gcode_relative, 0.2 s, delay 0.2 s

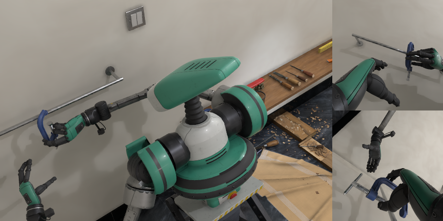R 496 414 992, 60 80 0, -80 60 -1, 70, tips 16 5 124, 25 89 126, 7 89 125, -11 43 56, -22 42 50. L 446 504 882, 69 -72 -5, -51 -44 -74, 96, tips 15 12 123, 21 -106 124, 4 -106 125, -13 -107 122, -28 -104 102. Camera -564 498 1888, 65 -38 -66, -56 -82 -9

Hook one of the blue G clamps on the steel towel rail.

T1 G91 G1 X13.8 Y0.3 Z-1.9 A0.0 B0.0 C0.0 S55.1
